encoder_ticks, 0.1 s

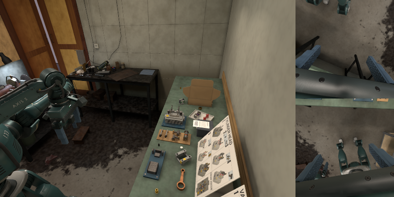R joints 140 -3 -117 50 145 -104 47, 459 8 477, 0 0 -100, 0 -100 0, 110. L joints 114 64 -89 135 113 -98 72, 299 220 270, 1 -1 -100, 0 100 -1, 110. Torso joints 450. Base. Camera 784 -469 882, -5 86 -51, 100 3 -6
3638,2013,720,2612,3696,862,2587,110,3344,2775,1030,3580,3332,937,2871,110,450,0,0,2048

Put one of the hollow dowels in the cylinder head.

3637,2013,719,2610,3695,862,2586,110,3344,2774,1030,3578,3332,938,2870,110,450,15,26,2042
